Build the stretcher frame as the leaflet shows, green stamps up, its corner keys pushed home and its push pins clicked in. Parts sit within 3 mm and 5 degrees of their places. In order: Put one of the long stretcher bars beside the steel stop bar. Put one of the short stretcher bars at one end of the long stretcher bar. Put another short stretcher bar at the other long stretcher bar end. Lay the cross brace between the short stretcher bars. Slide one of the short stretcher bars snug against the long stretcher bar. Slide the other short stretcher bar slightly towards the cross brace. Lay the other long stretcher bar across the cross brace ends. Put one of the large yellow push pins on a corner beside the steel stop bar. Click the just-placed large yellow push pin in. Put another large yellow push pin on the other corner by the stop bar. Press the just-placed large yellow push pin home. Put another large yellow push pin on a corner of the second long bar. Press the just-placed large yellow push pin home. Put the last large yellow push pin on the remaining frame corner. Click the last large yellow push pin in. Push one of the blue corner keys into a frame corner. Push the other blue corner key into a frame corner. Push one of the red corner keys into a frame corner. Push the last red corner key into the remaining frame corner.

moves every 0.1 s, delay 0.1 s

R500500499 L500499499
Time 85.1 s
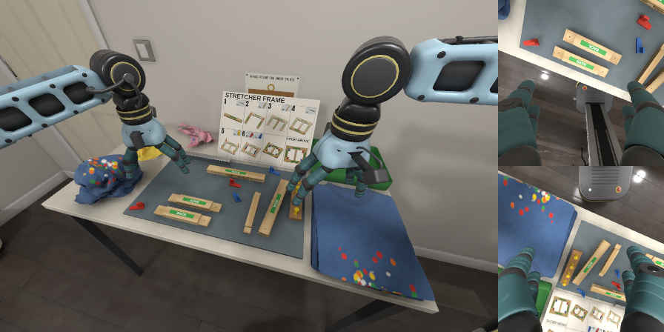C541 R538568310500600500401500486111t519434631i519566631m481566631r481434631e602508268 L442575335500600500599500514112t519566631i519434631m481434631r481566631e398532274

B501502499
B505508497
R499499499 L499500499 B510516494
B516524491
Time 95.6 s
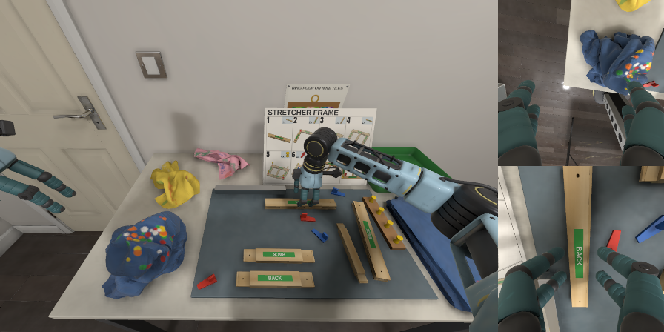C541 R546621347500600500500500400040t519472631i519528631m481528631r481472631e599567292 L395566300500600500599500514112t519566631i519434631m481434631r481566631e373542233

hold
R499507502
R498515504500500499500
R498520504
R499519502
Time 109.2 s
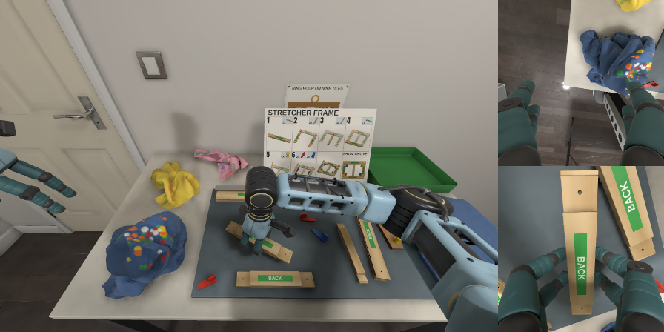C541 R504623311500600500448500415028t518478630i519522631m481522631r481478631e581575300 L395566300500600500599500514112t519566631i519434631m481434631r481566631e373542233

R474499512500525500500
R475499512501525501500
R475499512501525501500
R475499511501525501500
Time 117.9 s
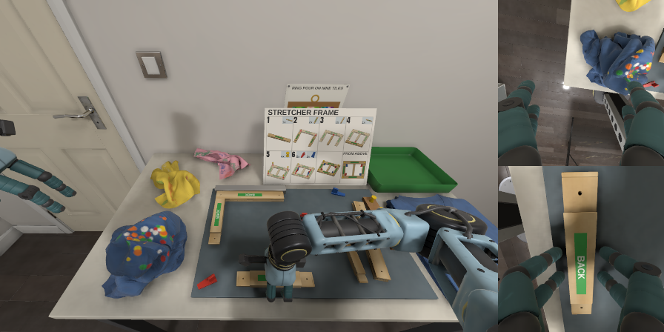C541 R516630288500600500501500600046t518469631i519531631m481530631r481469631e593579292 L395566300500600500599500514112t519566631i519434631m481434631r481566631e373542234

Rt500505500i500495500m500495500r500505500
hold
Rt500505500i500495500r500505500
Rt500505500i500495500m500495500r500505500
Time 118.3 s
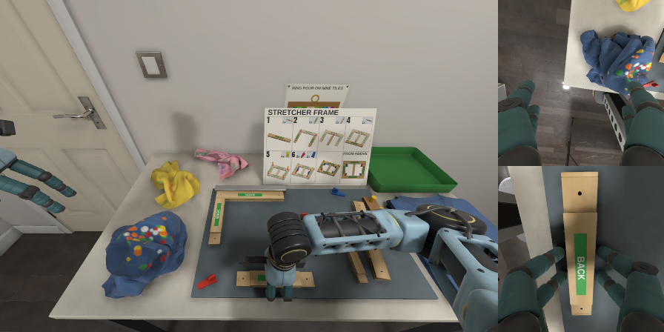C541 R516630288499600500501500600038t518473631i519527631m481527631r481473631e593580292 L395566300500600500599500514112t519566631i519434631m481434631r481566631e373542234

Rt500505500i500495500m500495500r500505500
Rt500505500i500495500m500495500r500505500
Rt500501500i500499500m500499500r500501500
Rt500506498i500489497m500490497r500510497
Rt500512496i500480493m500480493r500519493
Rt500516494i500475490m500475490r500525490
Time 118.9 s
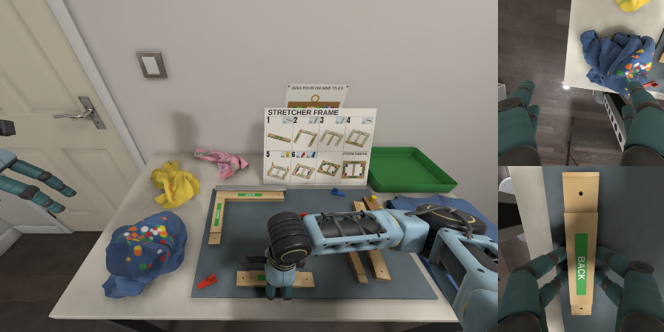C541 R516630288499600500501500600029t518477631i519523631m481523631r481477631e593580292 L395566300500600500599500514112t519566631i519434631m481434631r481566631e373542234

Rr500524491
Rr500523491
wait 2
R501491500500499500500
R502482502500496500500
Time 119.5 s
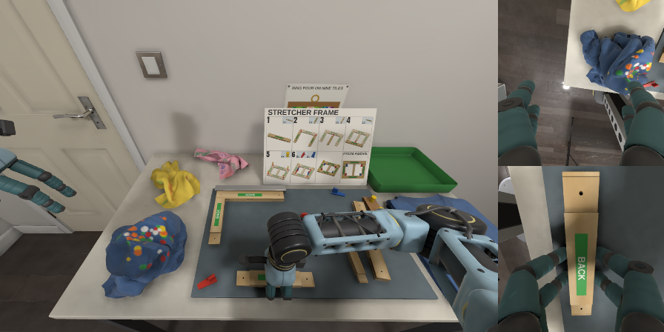C541 R516630288499600500501500600028t518478630i519523631m481522631r481478631e593580291 L395566300500600500599500514112t519566631i519434631m481434631r481566631e373542234

R503478506500491500500
R504480511500486500500
R505487515500481500500
R506493518500478500500
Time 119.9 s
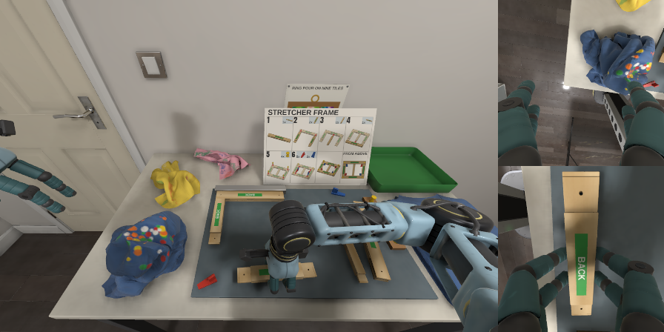C541 R517623291499600500490500600028t518478630i519523631m481522631r481478631e593577293 L395566300500600500599500514112t519566631i519434631m481434631r481566631e373542234

R507497520500476500500
R507499520500475500500
R507500520501475500500
R507500520501475500500
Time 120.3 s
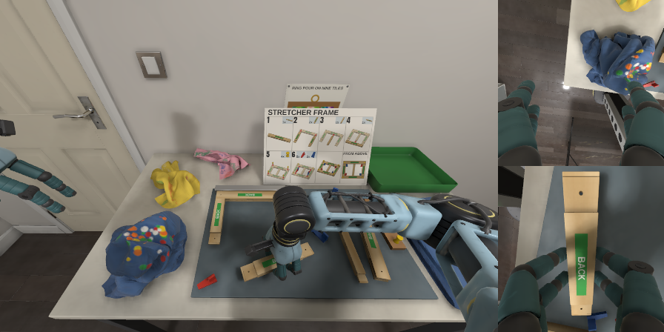C541 R519622297499600499463500593028t518478630i519523631m481522631r481478631e595574293 L395566300500600500599500514112t519566631i519434631m481434631r481566631e373542234

R507500520501475500500
R507499520500475500500e503490501
R506499520500475500500
R506499520501475500500
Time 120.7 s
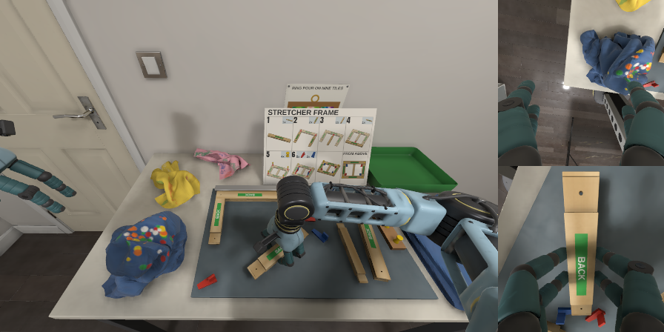C541 R521623304500600499438500578028t518478630i519523631m481522631r481478631e596572292 L395566300500600500599500514112t519566631i519434631m481434631r481566631e373542233

R506499520501476500500
R507500520501476500500
R507500520500475500500
R507500520500475500500
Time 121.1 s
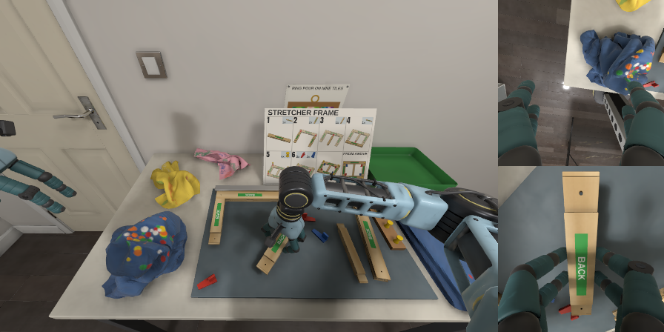C541 R523623311500600500418500558028t518478630i519523631m481522631r481478631e597569293 L395566300500600500599500514112t519566631i519434631m481434631r481566631e373542233

R507499520500475500500
R506499520501475500500
R506499520501475500500
R506500519501475500500
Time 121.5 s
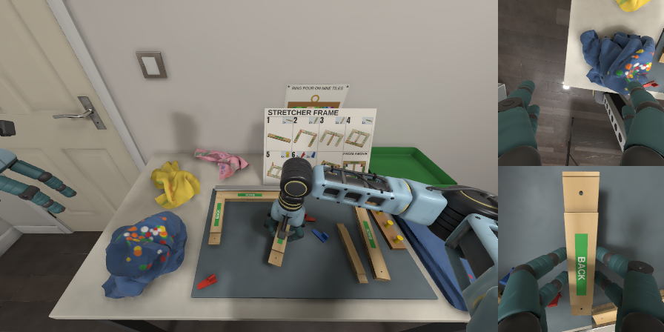C541 R525623318500600499405500531028t518478630i519523631m481522631r481478631e597568293 L395566300500600500599500514112t519566631i519434631m481434631r481566631e373542233

R506504518501477500500
R506510515501480500500
R504516511500486500500
R503518506500492500500
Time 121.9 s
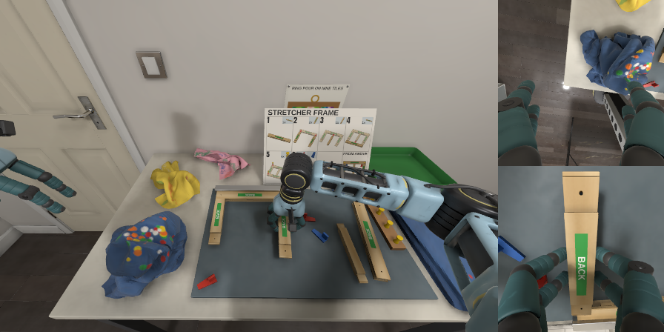C541 R527625324500600499400500506028t518478630i519523631m481522631r481478631e597568293 L395566300500600500599500514112t519566631i519434631m481434631r481566631e373542233

R502514502
R501507500
hold
hold
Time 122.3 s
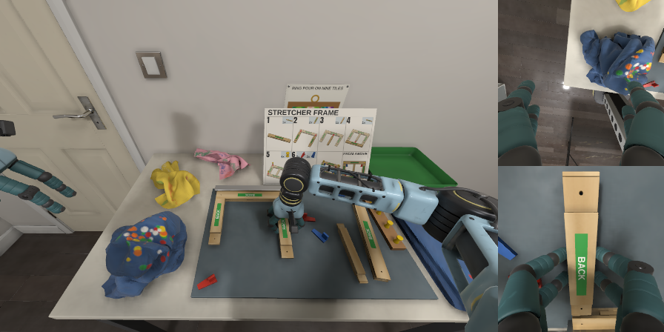C541 R527629326500600499400500501028t518478630i519523631m481522631r481478631e596569293 L395566300500600500599500514112t519566631i519434631m481434631r481566631e373542233

hold
R501502501500499500500
R501504503
R501505506
R501503509
R501501512
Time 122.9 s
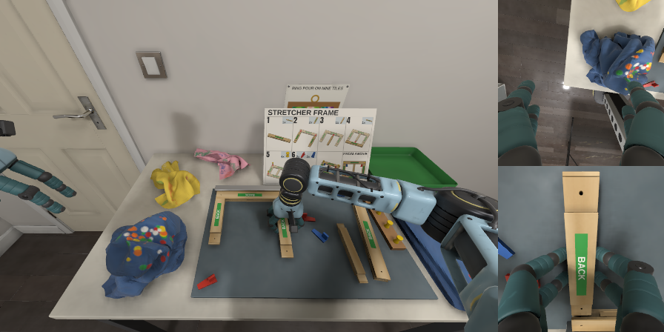C541 R527630327500600499400500500028t518478630i519523631m481522631r481478631e596570293 L395566300500600500599500514112t519566631i519434631m481434631r481566631e373542233

R501501516
R501501517
R501501517
R501501515501500501500
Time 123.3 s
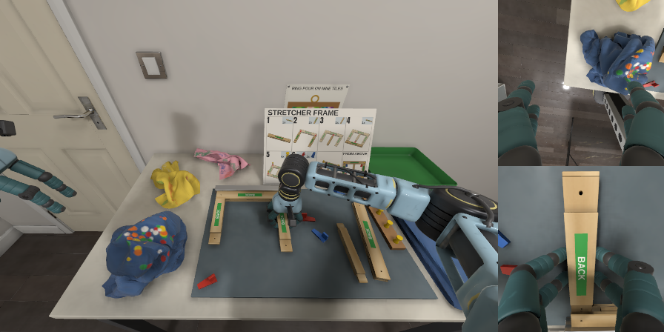C541 R527630332500600499400500500028t518478630i519523631m481522631r481478631e594570295 L395566300500600500599500514112t519566631i519434631m481434631r481566631e373542234

R501501512
hold
R501501504
hold
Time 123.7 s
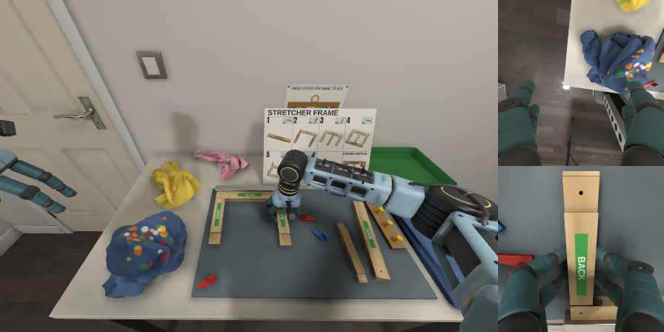C541 R527630336499600499400499500028t518478630i519523631m481522631r481478631e593570296 L395566300500600500599500514112t519566631i519434631m481434631r481566631e373542234

hold
Rt500514495
hold
Rt500507498i500487496m500487496r500512496
R501500500t500501500i500501500m500501500r500501500
Rt500498500i500502500m500502500r500498500
Rt500496500i500504500m500504500r500496500
Rt500493500i500506500m500506500r500493500
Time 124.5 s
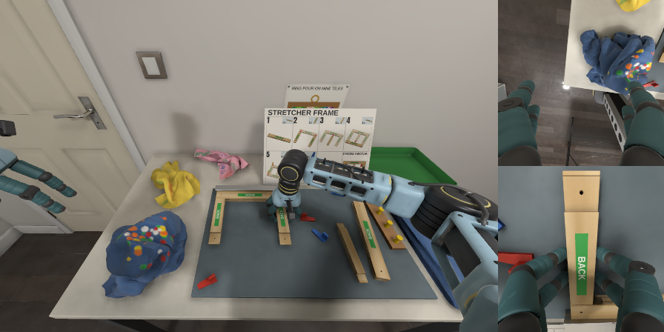C541 R527630336499600500400499500031t518477630i519525631m481525631r481477631e593570296 L395566300500600500599500514112t519566631i519434631m481434631r481566631e373542234

Rt500494500r500493500
Rr500493500
Rr500496500
Rr500499500
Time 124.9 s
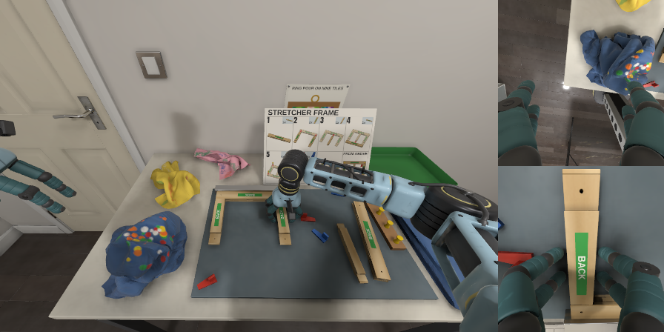C541 R527630336499600500400499500043t518470630i519530631m481530631r481470631e593570295 L395566300500600500599500514112t519566631i519434631m481434631r481566631e373542233

R500499499
R500494499e498494503
R501485499
R509475495t500504500i500495500m500495500r500504500
R522470488
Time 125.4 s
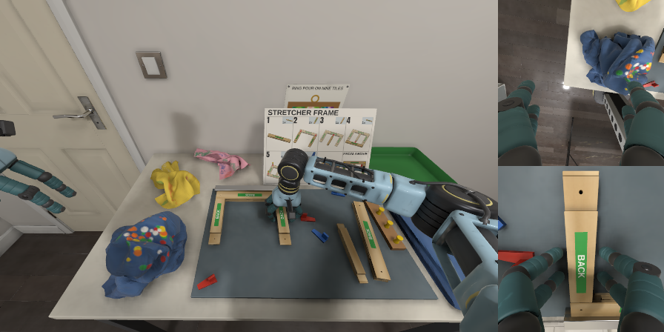C541 R527629336499600500400499500044t518470630i519530631m481530631r481469631e593569296 L395566300500600500599500514112t519566631i519434631m481434631r481566631e373542233

R538471480t500504500r500504500
R550479473t500501500r500502500
R559488469499500499500t500506499i500490498m500490498r500510498
R563494467t500502500i500496499m500496499r500504499
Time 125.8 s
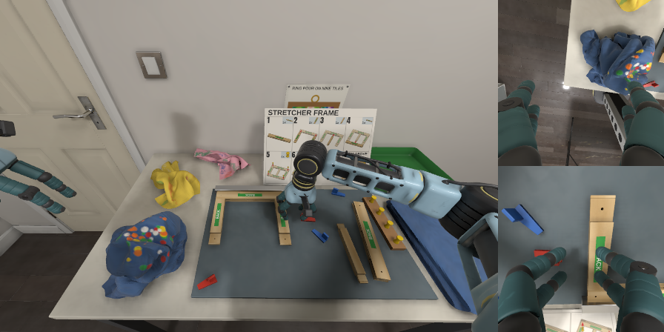C541 R537620331499600501400499500035t518474630i519526631m481526631r481473631e603564289 L395566300500600500599500514112t519566631i519434631m481434631r481566631e373542233

R564498466t500508498i500487496m500487496r500513497
R564499466t500498501i500504501m500504501r500497501
R560500467
R554501470
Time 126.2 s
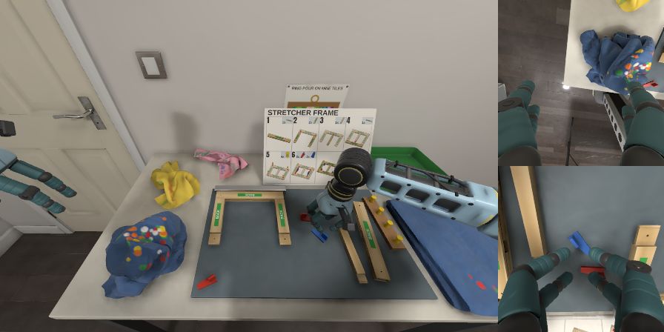C541 R557618320499600500400499500021t518480630i519517629m481517629r481481629e617559272 L395566300500600500599500514112t519566631i519434631m481434631r481566631e373542233

R541504477r500497501
R526508485
R514510492
hold
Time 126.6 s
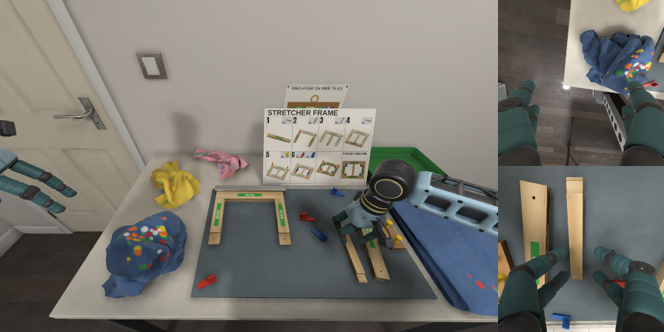C541 R572620312499600500400499500033t518475631i519524631m481524631r481475631e623553256 L395566300500600500599500514112t519566631i519434631m481434631r481566631e372542234

hold
hold
R500500499
hold
hold
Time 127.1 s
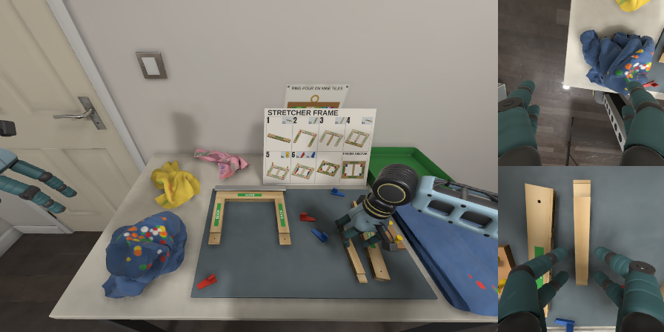C541 R574621311499600499400499500033t518475631i519525631m481524631r481475631e624553255 L395566300500600500599500514112t519566631i519434631m481434631r481566631e373542234

hold
hold
R499499500
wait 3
R500506499501501499500
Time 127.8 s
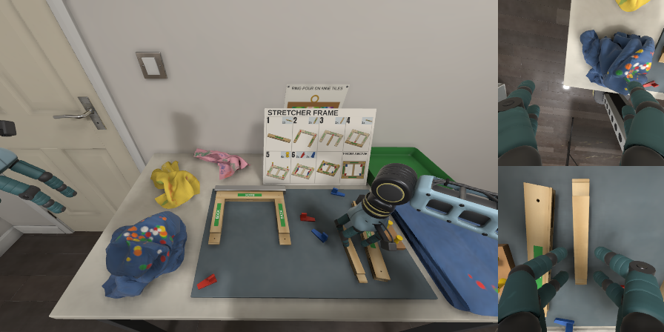C541 R573621312499600499400499500033t518475631i519525631m481524631r481475631e624553256 L395566300500600500599500514112t519566631i519434631m481434631r481566631e373542234

R500512499
R499518499
R500520499
R500518499
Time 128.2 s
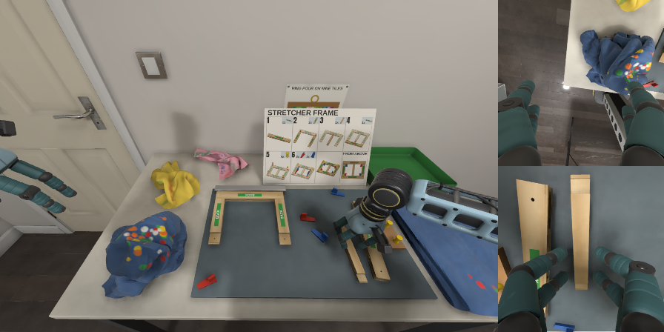C541 R573625312500600500400500501033t518475631i519525631m481524631r481475631e623554256 L395566300500600500599500514112t519566631i519434631m481434631r481566631e373542234

R500514499
R500509499
hold
hold
